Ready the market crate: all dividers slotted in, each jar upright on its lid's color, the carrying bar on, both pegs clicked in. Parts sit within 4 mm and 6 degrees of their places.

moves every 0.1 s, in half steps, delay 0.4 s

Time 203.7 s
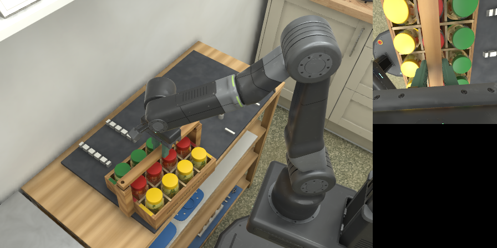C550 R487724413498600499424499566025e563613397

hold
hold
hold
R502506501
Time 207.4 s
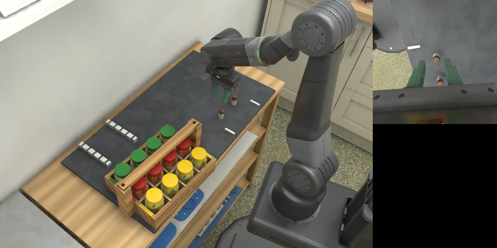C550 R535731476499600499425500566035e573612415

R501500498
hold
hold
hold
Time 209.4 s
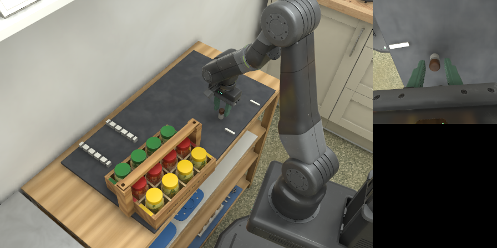C550 R539754481500600500424500566035e561620432

hold
hold
hold
hold
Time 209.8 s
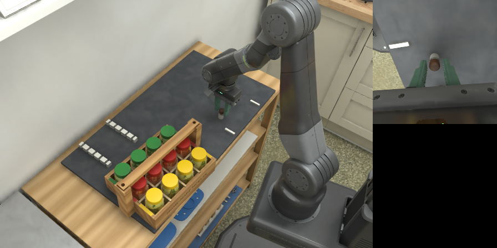C550 R539753481500600500424500566020e561620432

hold
R501480498
R501456498
R499430497
R499414494
R494406487
R486406477500502500500
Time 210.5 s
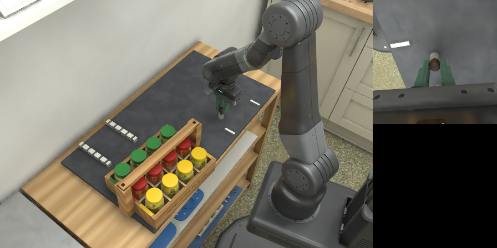C550 R539751481500600500424500566018e562619431

R475414461
R464426445500502500500
R456442435500502500500
R450454429498504499500
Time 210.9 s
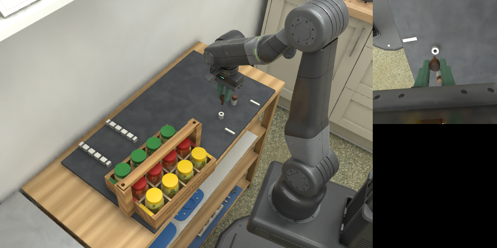C550 R538732479500600500425500566018e571614420

R446466424497504501500
R445472421499504502500
R444476419499504502500
R446482420
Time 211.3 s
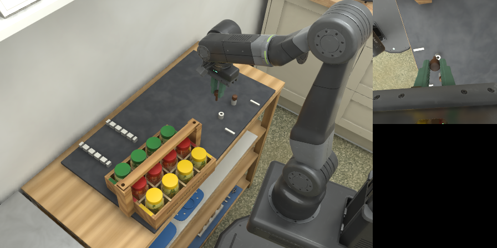C550 R529717467500600501426500567018e579610407

R454492434497502501500
R467500451
R481502474500502500500
R494502491500502500500
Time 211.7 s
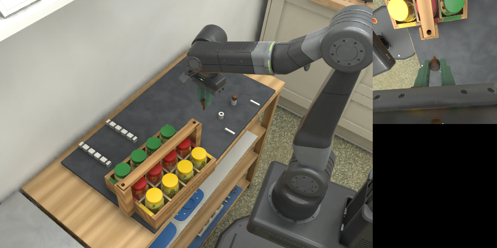C550 R518711450500600501428500569018e583610401

hold
R502500501
hold
hold
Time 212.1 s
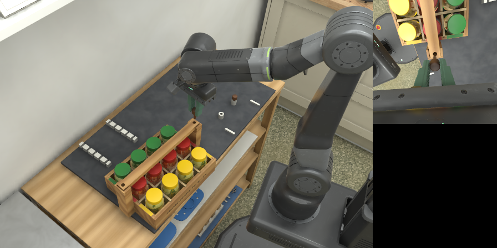C550 R511711442500600500429500570018e582610400

R500514500
R502530501
R502530501
R500520500
R501510498
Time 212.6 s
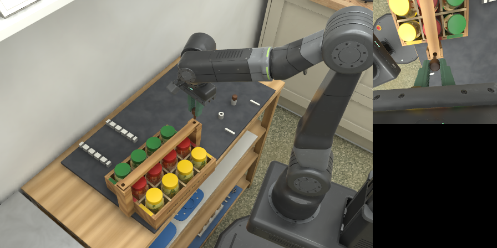C550 R512711442500600500429500570018e582610400

hold
hold
hold
R500512500
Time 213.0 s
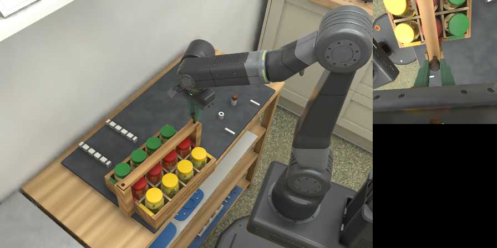C550 R512717442500600500429500570018e579610401

R500524500
R500528500
R501524498
R501522498
R501524498
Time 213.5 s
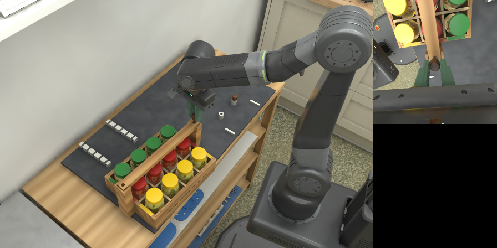C550 R512718442500600500429500570018e579610401

R501522498
hold
hold
R500508500
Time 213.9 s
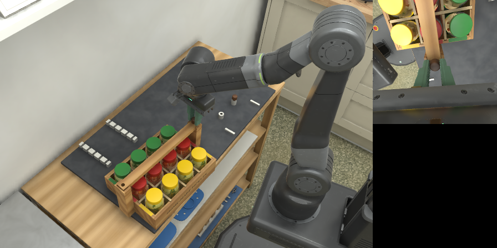C550 R512722442500600500429500570018e576610402

R500502500
R500500500
R500496500
hold
hold
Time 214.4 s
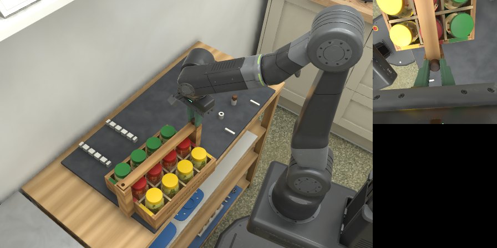C550 R512723442500600500429500570018e576611403

R500498500
R500498500500500500514
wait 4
R503500499
hold
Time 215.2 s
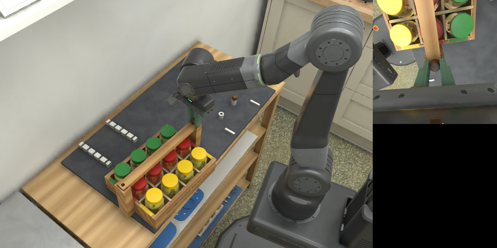C550 R512723442500600500429500570018e576611403

hold
hold
R502464501
R507434507500500500504
R527446533
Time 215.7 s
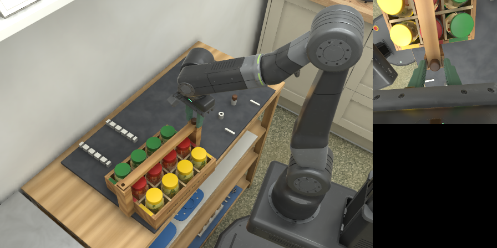C550 R512723442500600500429500570032e576611403

R545480561
R556514577500500500500
R558536581
R558546581
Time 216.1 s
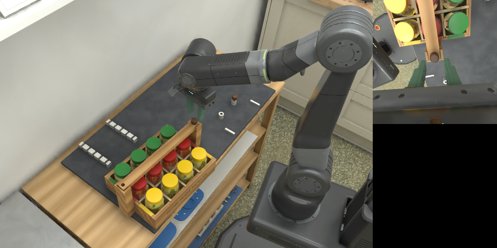C550 R513714443500600500429500570032e580610401

R557548580
R559548579
R559548579
R559548579
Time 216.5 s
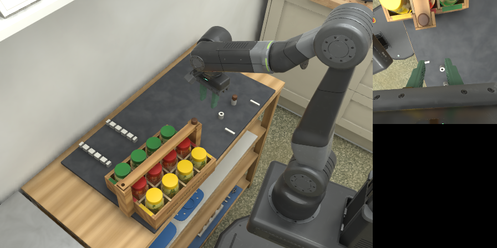C550 R524718460500600499429500570036e581610404

R558546581
R558546581
R556546577
R549540565
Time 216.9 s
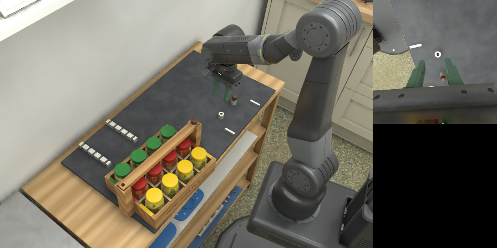C550 R538729479500600499429500570036e574613417

R538530549
R521516527
hold
hold
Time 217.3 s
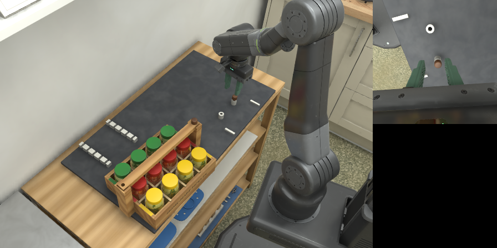C550 R549738494500600499429500570036e571616428

hold
hold
R499530497
R499558497
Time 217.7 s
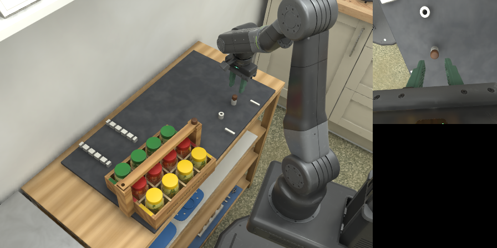C550 R552741499500600500429500570036e571618435

R500562500
R501546498
R500524496
hold
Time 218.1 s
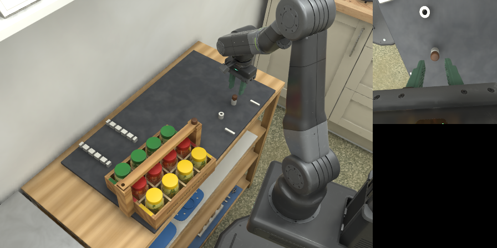C550 R552745499500600500429500570036e570619436

hold
R501498498500500500464
hold
hold
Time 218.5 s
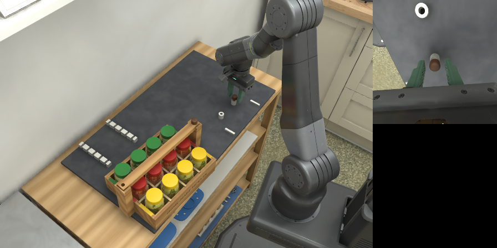C550 R552754499500600500429500570036e566623442

hold
hold
hold
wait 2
R501474498
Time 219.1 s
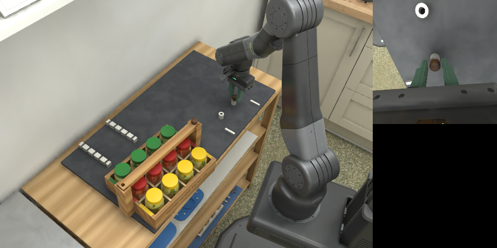C550 R552754499500600500429500570019e566623442

R501446498
R501418498
R499400497
R499388494
R496388491
R483396478
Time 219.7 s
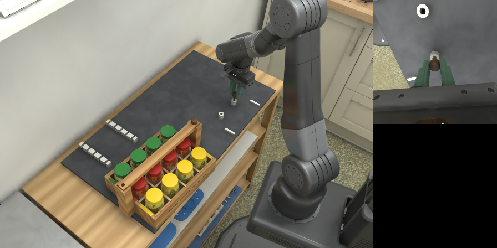C550 R552748499500600500429500570018e568621439

R469408459
R452428437500500500500
R440450423500502500500
R433474414
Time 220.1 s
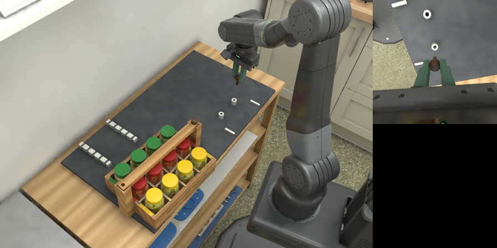C550 R552725498500600500429500570018e575614426

R430488412
R431496410
R429498409499502502500
R429500409
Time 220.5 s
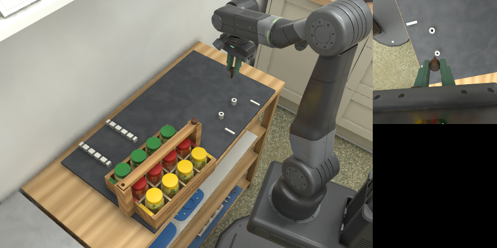C550 R542709486500600501430500571018e580611412

R428500411
R430500412497502501500
R430498412
R428498411499502502500
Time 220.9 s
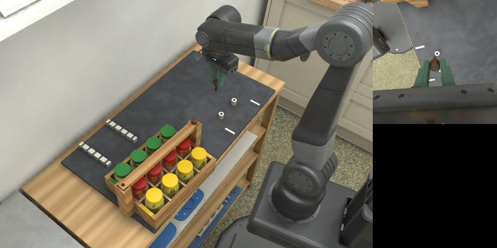C550 R527708467500600501430500572018e583610404

R429500409
R429500409
R428500411
R428500411497502501500
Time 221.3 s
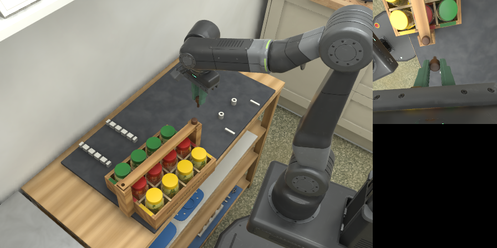C550 R510707446501600500431500572018e581610401

R430500412
R430500412499502502500
R428500411
R429500409
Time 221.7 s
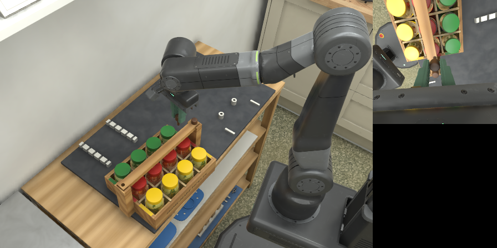C550 R497707429500600501431500573018e576610399

R431502410
R430506412497502501500
R430510415
R444520430500502500500
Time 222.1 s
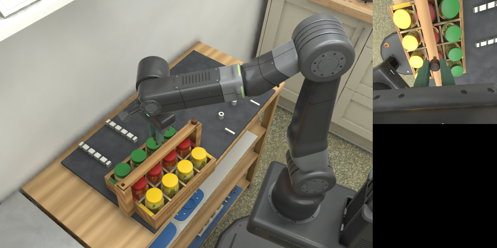C550 R480706408500600501433500574018e564613395

R462528451
R481520477
R497506493
hold
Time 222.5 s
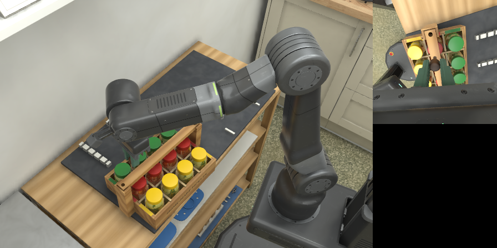C550 R467707391500600500433500574018e554616390

hold
hold
hold
hold
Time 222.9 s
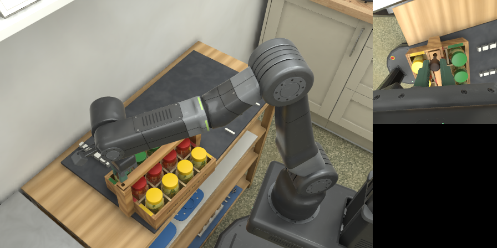C550 R462711384500600500434500575018e548619387

R502498504
R504498505
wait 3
R502514501
R502528501
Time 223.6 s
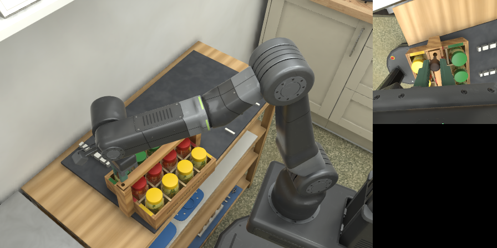C550 R462711385500600500434500575018e548619387

R502528501
R503518502
R503508502
hold
hold
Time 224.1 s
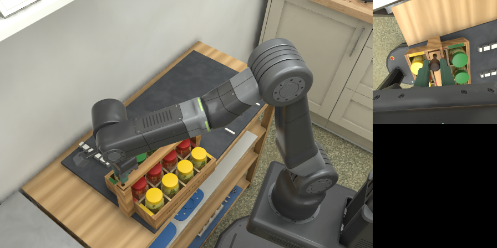C550 R462714385500600500434500575018e547620387

R502512501
R502524501
R502526501
R502522501
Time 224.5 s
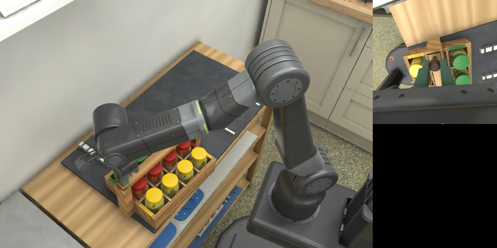C550 R462717385500600500434500575018e546620387

R503522502
R502524501
R502522501
hold
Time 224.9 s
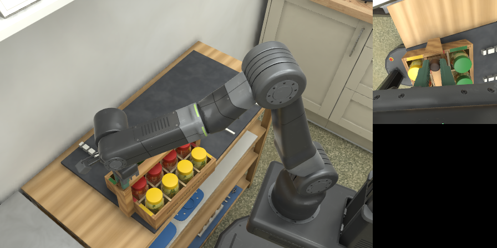C550 R462721385500600500434500575018e545621386

hold
R503508502
R503502502
R503500502
R503496502
hold
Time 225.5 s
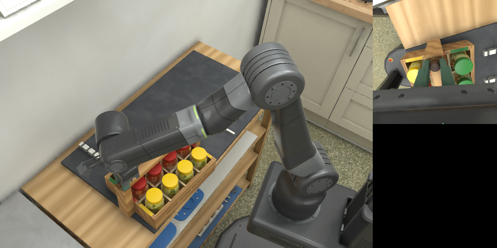C550 R462723385500600500434500575018e544621386

hold
R502498501
R502498501500500500514
hold
R503500502
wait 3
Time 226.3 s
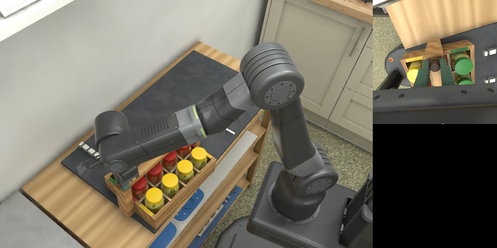C550 R462723385500600500434500575018e544621386

R502470501
R503440499
R510420495
R520418487
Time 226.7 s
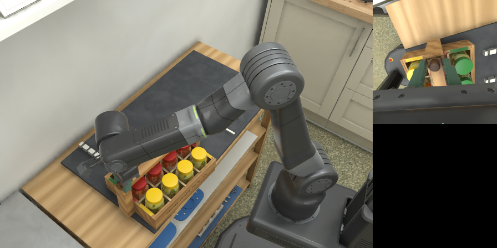C550 R462723385500600500434500575032e544621386

R532422475
R539430468
R538446469
R530462478
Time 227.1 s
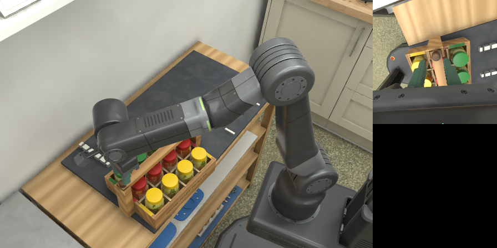C550 R463711384500600500434500575032e548619387

R516480489
R507492497
hold
hold
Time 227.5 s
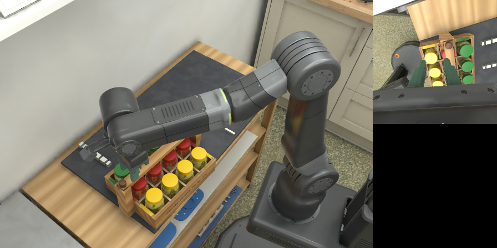C550 R470697378500600500434500575032e558615387

hold
hold
hold
hold
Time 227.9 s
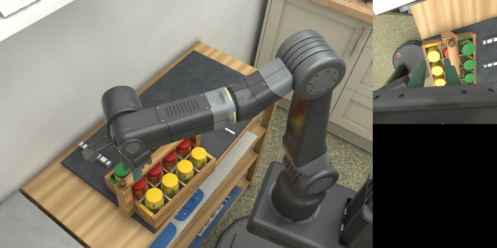C550 R471696377500600500434500575032e561614387

hold
hold
hold
hold
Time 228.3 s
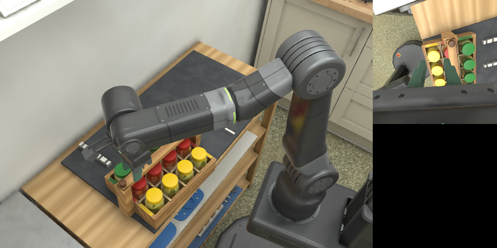C550 R471696377500600500434500575032e560614387

hold
hold
hold
hold
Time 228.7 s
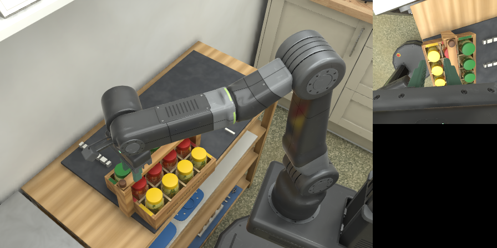C550 R471696377500600500434500575032e560614387

done
